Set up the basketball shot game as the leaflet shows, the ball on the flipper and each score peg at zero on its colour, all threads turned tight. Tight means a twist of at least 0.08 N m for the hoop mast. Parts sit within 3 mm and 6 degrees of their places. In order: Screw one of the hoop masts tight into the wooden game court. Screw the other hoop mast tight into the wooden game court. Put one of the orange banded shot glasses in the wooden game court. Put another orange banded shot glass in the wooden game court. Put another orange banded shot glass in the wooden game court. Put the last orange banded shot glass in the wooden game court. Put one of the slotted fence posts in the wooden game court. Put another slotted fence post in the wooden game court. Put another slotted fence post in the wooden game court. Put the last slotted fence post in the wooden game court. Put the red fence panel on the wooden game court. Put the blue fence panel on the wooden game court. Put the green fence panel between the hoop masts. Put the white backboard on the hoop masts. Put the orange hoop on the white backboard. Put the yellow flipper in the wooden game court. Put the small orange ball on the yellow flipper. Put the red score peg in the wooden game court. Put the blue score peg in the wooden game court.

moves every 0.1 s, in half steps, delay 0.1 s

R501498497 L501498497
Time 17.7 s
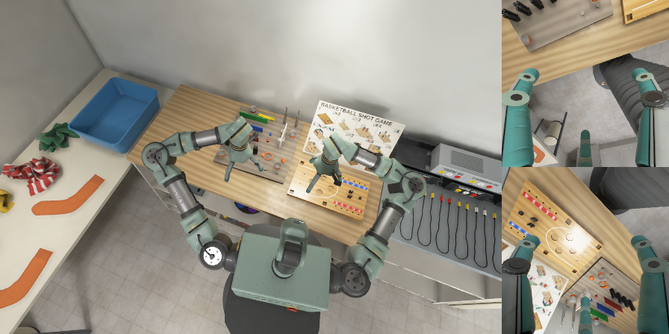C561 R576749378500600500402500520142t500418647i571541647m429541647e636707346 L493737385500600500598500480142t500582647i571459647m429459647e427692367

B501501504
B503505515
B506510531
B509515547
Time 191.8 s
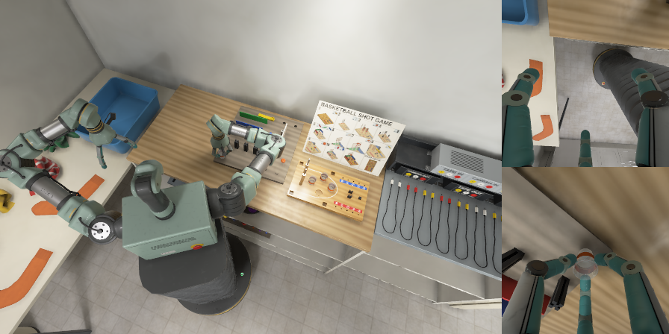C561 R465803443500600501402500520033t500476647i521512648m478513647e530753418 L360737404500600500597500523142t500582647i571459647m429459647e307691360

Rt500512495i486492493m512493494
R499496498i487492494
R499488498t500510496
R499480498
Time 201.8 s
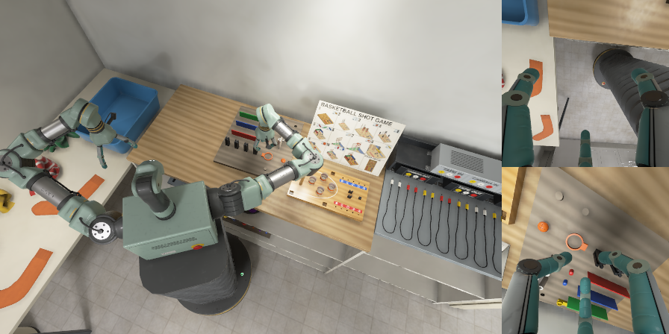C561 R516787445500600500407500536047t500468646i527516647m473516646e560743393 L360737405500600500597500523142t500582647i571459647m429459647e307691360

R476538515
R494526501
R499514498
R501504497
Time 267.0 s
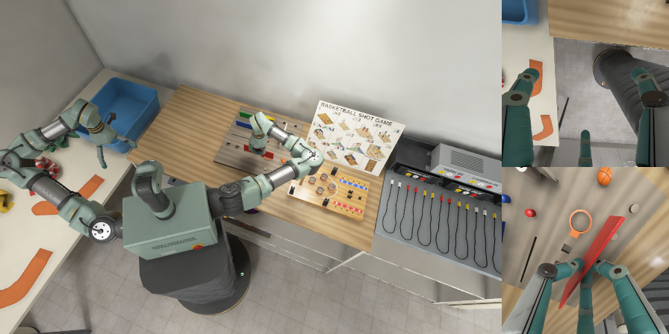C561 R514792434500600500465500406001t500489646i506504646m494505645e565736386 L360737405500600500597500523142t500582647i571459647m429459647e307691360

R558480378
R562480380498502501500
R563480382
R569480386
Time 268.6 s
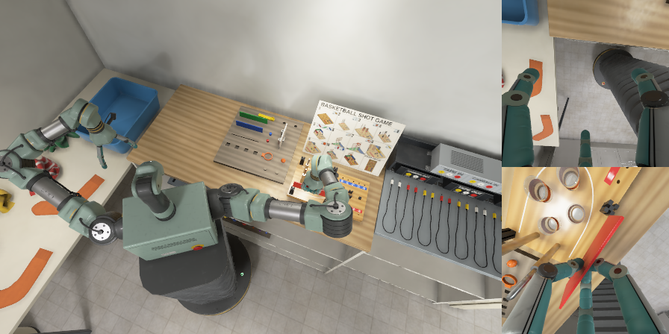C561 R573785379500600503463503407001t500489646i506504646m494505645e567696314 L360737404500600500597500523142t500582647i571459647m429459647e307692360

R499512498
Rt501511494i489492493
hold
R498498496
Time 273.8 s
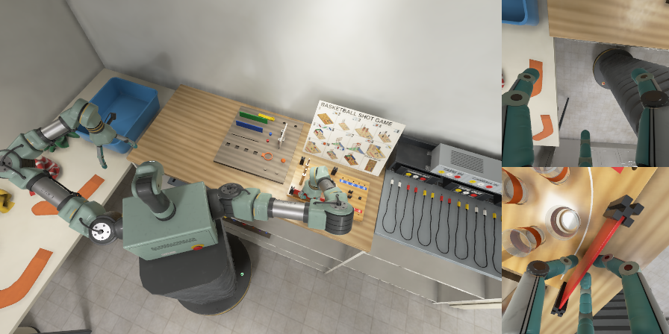C561 R574805379501600504461504408025t500479646i518511647m482511647e572705319 L360737404500600500597500523142t500582647i571459647m429459647e307691360

R499494498
R499480498
R499460498
R498434496
R498412496
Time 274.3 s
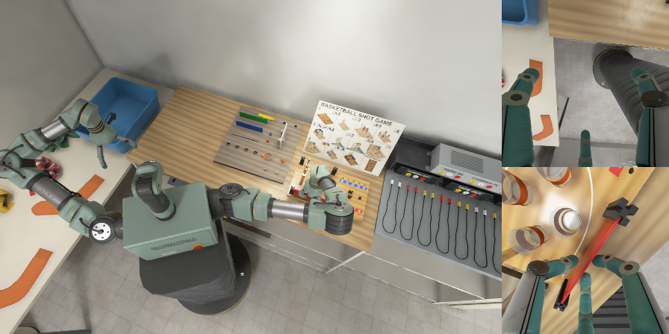C561 R575800379501600504461504408026t500479646i518511647m482511647e571703318 L360737405500600500597500523142t500582647i571459647m429459647e307691360

R498392496
R499378498e472448472
R499372498e471448474
R499376498
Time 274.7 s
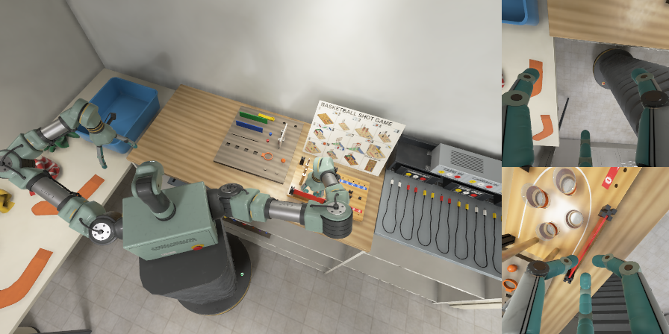C561 R575781379501600504461504408026t500479646i518510647m482511647e566694312 L360737404500600500597500523142t500582647i571459647m429459647e307691360

R499394498
R499418498
R499450498
hold
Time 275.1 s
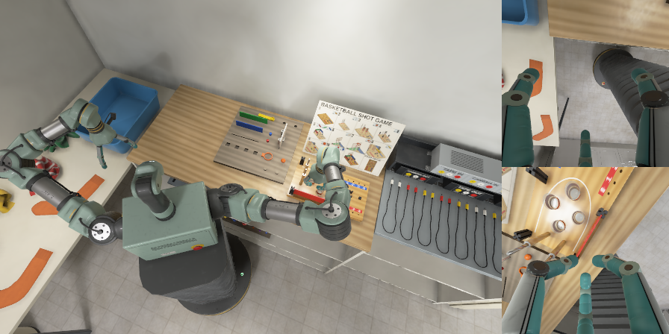C561 R574766379501600504461504408026t500479646i518510647m482511647e562687310 L360737404500600500597500523142t500582647i571459647m429459647e307691360

hold
hold
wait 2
B501501505
B504504519
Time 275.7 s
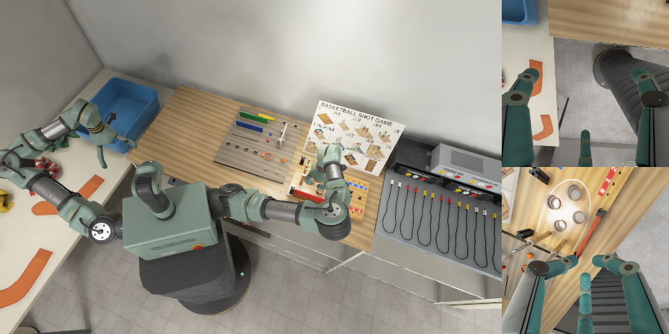C561 R575765379501600504461504408026t500479646i518510647m482511647e562686310 L360737404500600500597500523142t500582647i571459647m429459647e307691360

B508508537
R493496499500500500500 B511511549
R491494500 B511511549
B508508537
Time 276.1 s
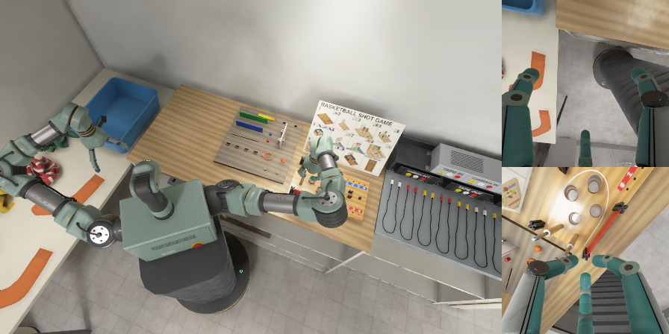C561 R566765393500600504469504405026t500479646i518511647m482511647e559686323 L351737399500600500595500531142t500582647i571459647m429459647e301692351

B504504519
hold
hold
hold
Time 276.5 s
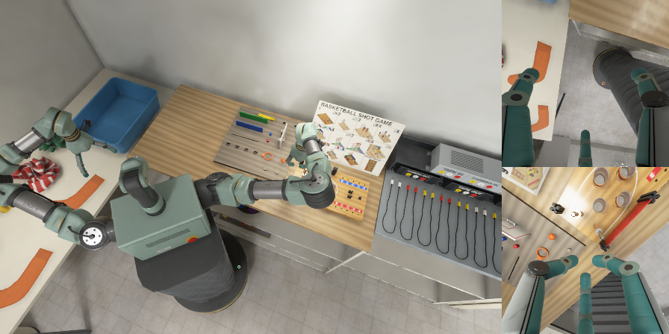C561 R557764403500600504476504403026t500479646i518511647m482511647e556686333 L341738395501600500593500538142t500582647i571459647m429459647e296691343

hold
hold
hold
hold
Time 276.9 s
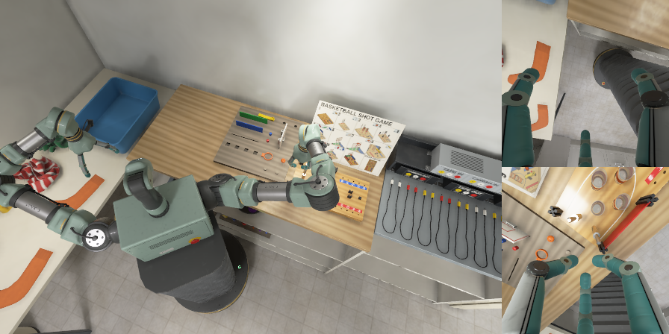C561 R558765403500600504476504403026t500479646i518511647m482511647e556686333 L343737395500600500593500538142t500582647i571459647m429459647e297691344

hold
hold
hold
hold
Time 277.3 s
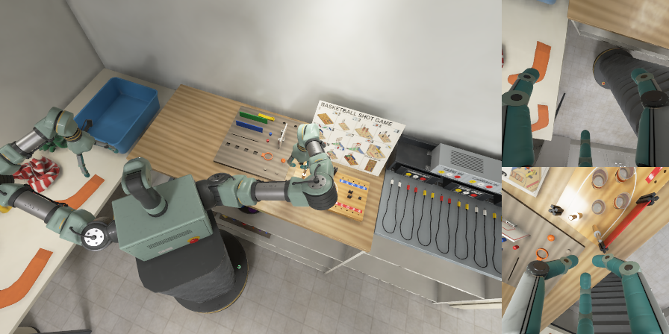C561 R558765403500600504476504403026t500479646i518511647m482511647e556686333 L342737395500600500593500538142t500582647i571459647m429459647e297691344

R496496502
R489494513
R478494527500502500500
R464504552
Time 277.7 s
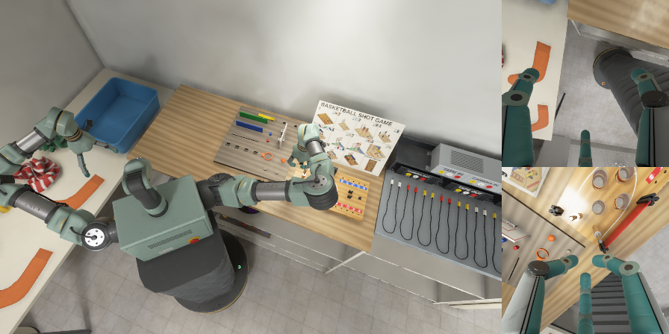C561 R557765404500600504476504403026t500479646i518511647m482511647e556686335 L342737395500600500593500538142t500582647i571459647m429459647e297691344

R451516575
R437528596498504501500
R430534608
R425536613498504501500e522552635
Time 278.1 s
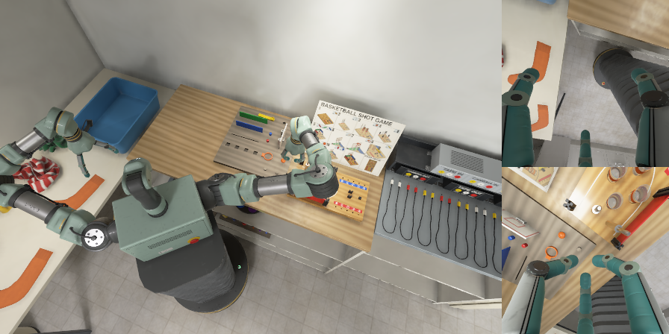C561 R550767415500600504475504403026t500479646i518511647m482511647e559688346 L343737395500600500593500538142t500582647i571459647m429459647e297691344

R425536613500504500500e516564636
R424536611500504500500e508576638
R425536613500504500500e499588638
R424536614500504500500e492614637
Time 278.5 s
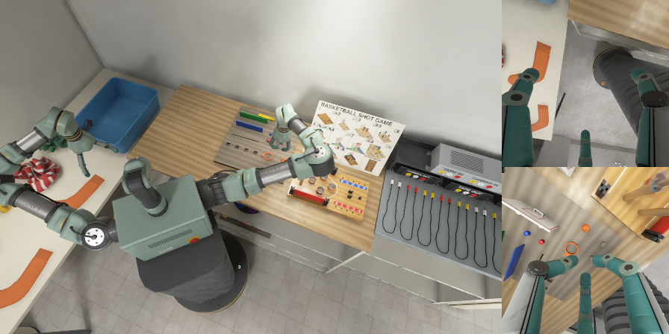C561 R538773434500600502472502404026t500479646i518511647m482511647e562697368 L343737396500600500593500538142t500582647i571459647m429459647e297691344

R424536615500504500500
R427536612500504500500
R430538608500506500500e441698630
R427538607500508500500e420666624
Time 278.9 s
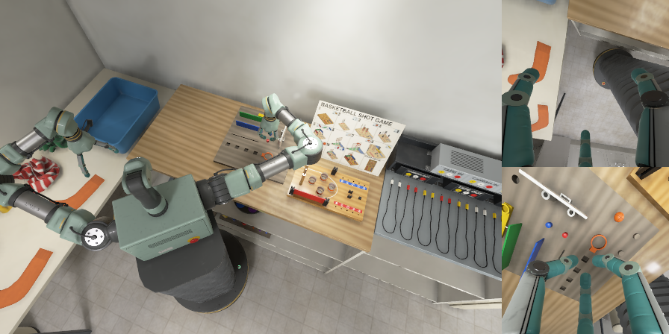C561 R523781456500600501470501405026t500479646i518511647m482511647e556729396 L342737395500600500593500538142t500582647i571459647m429459647e297691343

R422534610500506500500e406604623
R421532613e403548617
R423532612501502497500e401518609
R433536602501502497500e407502595
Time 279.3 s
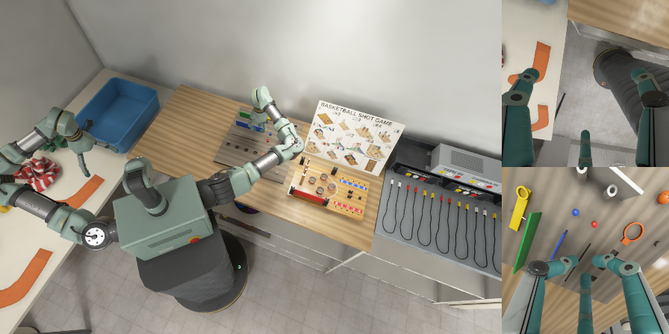C561 R512787473499600500467499406026t500479646i518511647m482511647e545742411 L343737396500600500593500538142t500582647i571459647m429459647e297691343

R444542587e414504578
R465542559502502499500e441502551
R482540530
R496528506
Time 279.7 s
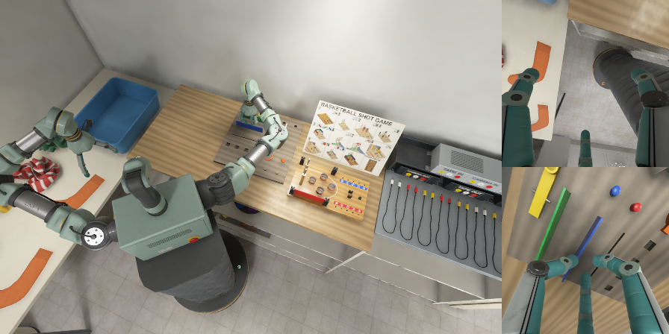C561 R501795489500600499465499406026t500479646i518511647m482511647e529743425 L342737396500600500593500538142t500582647i571459647m429459647e297691343

R501516497
hold
hold
hold
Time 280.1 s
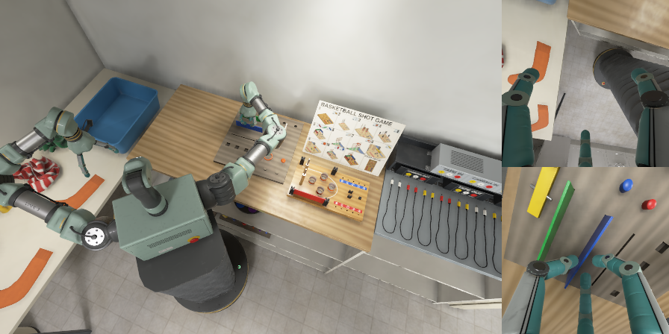C561 R501799490500600500465500406026t500479646i518511647m482511647e529744425 L343737395500600500593500538142t500582647i571459647m429459647e297691343

R498516496
R498534496
R500552496
R501554497
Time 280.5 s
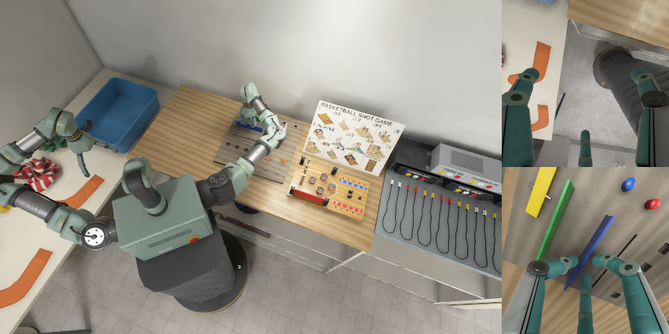C561 R501801490500600500465500406026t500479646i518511647m482511647e529745425 L342737395500600500593500538142t500582647i571459647m429459647e297691343

R500538496
R498518496
hold
hold
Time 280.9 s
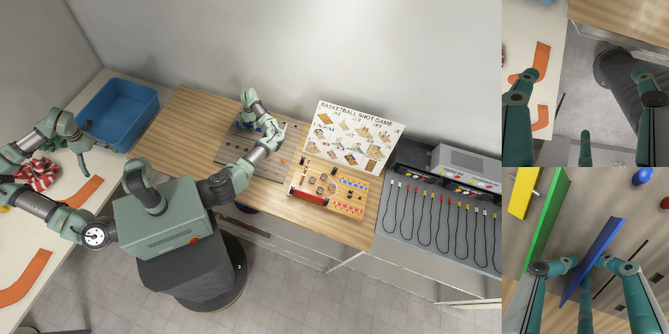C561 R501809490500600500465500406026t500479646i518511647m482511647e529749424 L343737395500600500593500538142t500582647i571459647m429459647e297691343

hold
Rt500504500i496498500m503498500
Ri496497500m504497500
Rt500504500i496497500
Rt500505500i495497500m504497500
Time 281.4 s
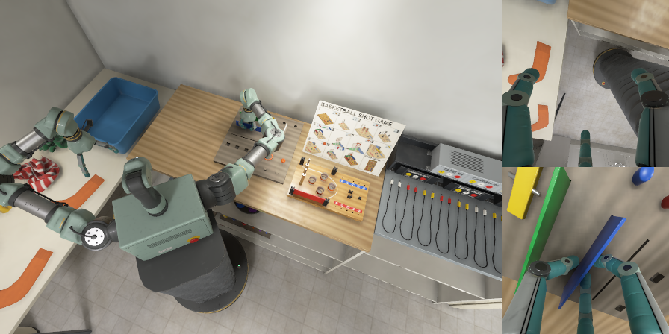C561 R501809490500600500465500406021t500482646i516509647m484510647e528749424 L342737395500600500593500538142t500582647i571459647m429459647e297691343

Ri495497500m504498500
Rt500504500i495497500m505498500
Rt500505500i495497500m505498500
Ri495497500m505497500
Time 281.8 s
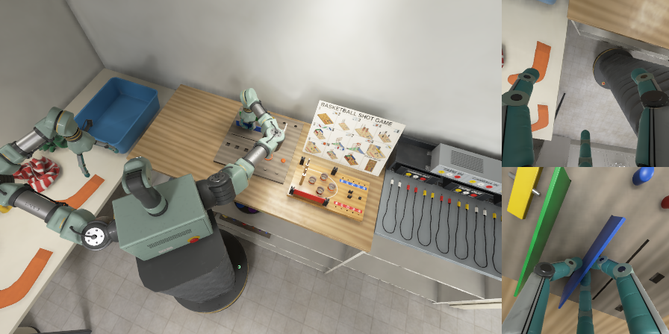C561 R501809490500600500465500406010t500486646i511506647m488507647e528749424 L342737395500600500593500538142t500582647i571459647m429459647e297691343

Rt500499500i499499499m505497500
Rt500499500m505497500
Rt500503499i497498498m502498499
Rt500508497i492495496m506496496
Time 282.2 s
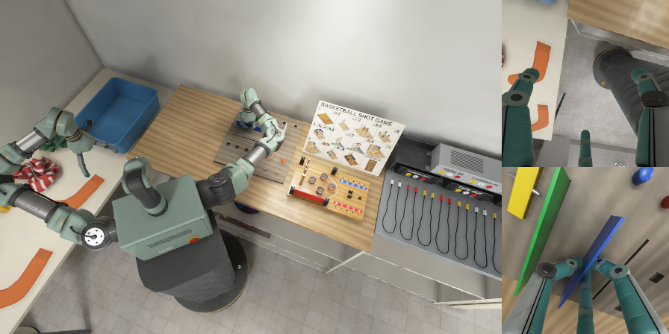C561 R501809490500600500465500406005t500486647i508505647m493505648e528749424 L342737395500600500593500538142t500582647i571459647m429459647e297691343

Rt500512495i487492493m510493492
Rt500513494i485491491m513491490
Rm513492491
hold
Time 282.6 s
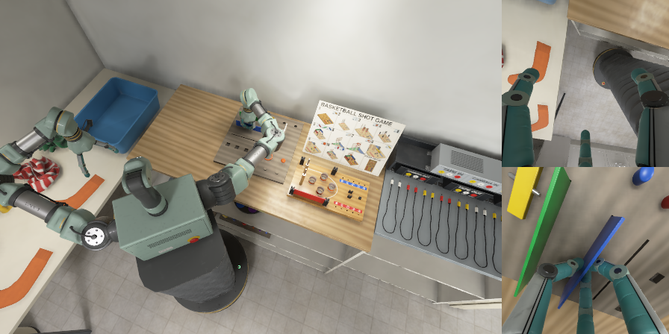C561 R501809490500600500465500406001t500489647i506504646m494504646e529749424 L342737395500600500593500538142t500582647i571459647m429459647e297691343

R499494498
R499486498
R499478498
R500470496
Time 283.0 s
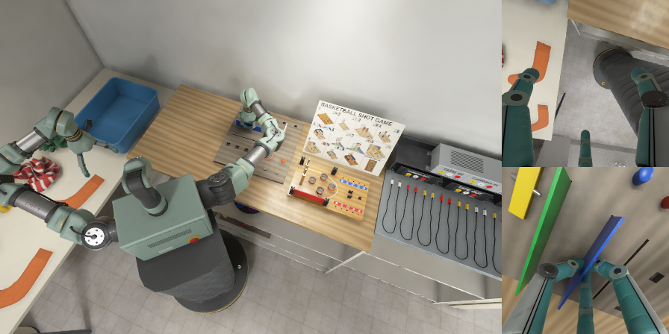C561 R501808490500600500465500406001t500489647i506504646m494504646e528749424 L343737395500600500593500538142t500582647i571459647m429459647e297691343

R500470496
R500476496
hold
hold
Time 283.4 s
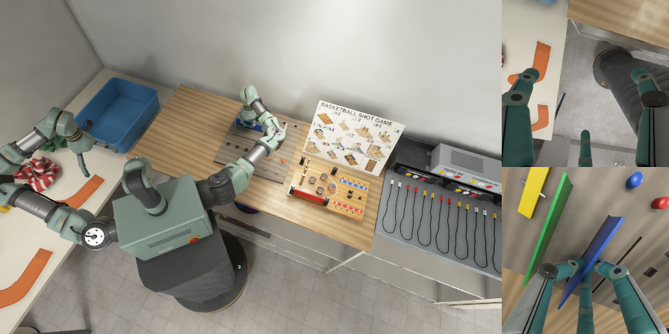C561 R501804490500600500465500406001t500489647i506504646m494504646e529746424 L343737395500600500593500538142t500582647i571459647m429459647e297691343

hold
R499478498
R499454498
R502420495
R508398489
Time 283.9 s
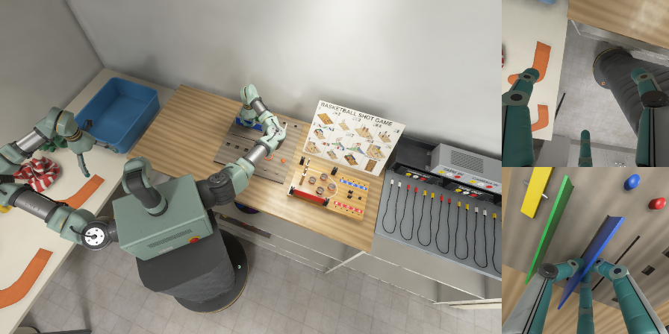C561 R501802490500600500465500406001t500489647i506504646m494504646e529745425 L343737395500600500593500538142t500582647i571459647m429459647e297691343

R528390472
R553396455
R581424434
R598454420502500499500
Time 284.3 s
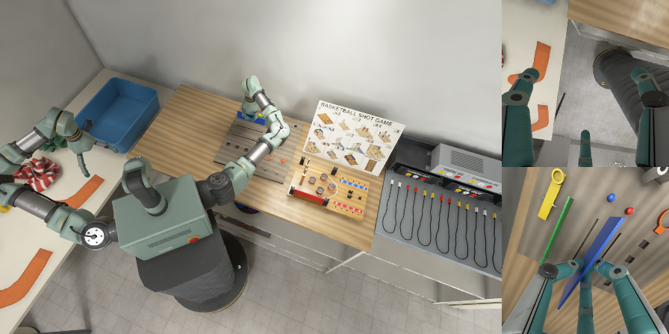C561 R507783485500600500465500406001t500489647i506504646m494504646e538734420 L342737395500600500593500538142t500582647i571459647m429459647e297691343

R608482413
R609496410
R609500410500502500500
R609500410
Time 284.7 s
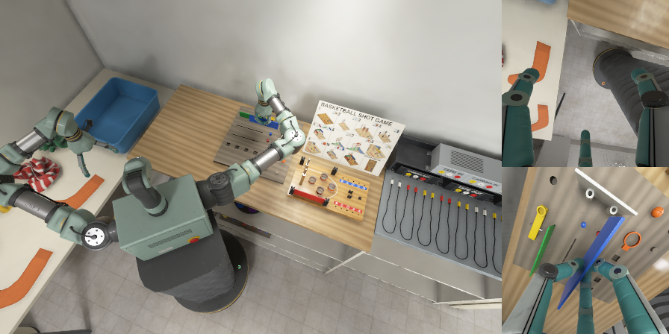C561 R525780472501600501465502406001t500489647i506504646m494504646e552729403 L343737395500600500593500538142t500582647i571459647m429459647e297691343

R609500410502502499500
R609500410
R611500409
R611500409502500499500
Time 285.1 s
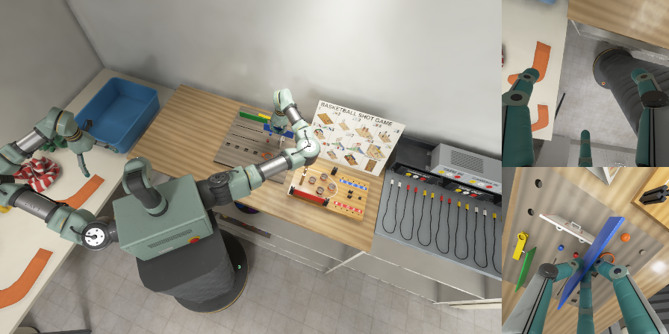C561 R542780459501600502464502407001t500489647i506504646m494504646e560723389 L343737395500600500593500538142t500582647i571459647m429459647e297691343

R612500411
R610500412
R610500412
R609500410502500499500e509478426
